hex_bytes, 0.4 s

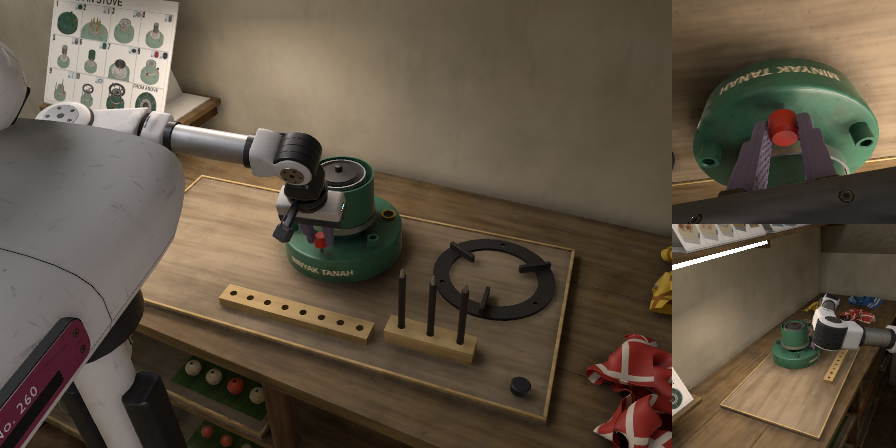R -65 669 863, 8 94 32, -96 -1 27, 25. Base. Camera 779, -3 60 80, 100 5 0

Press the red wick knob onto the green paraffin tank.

8097FF83D800800800FF3800800800
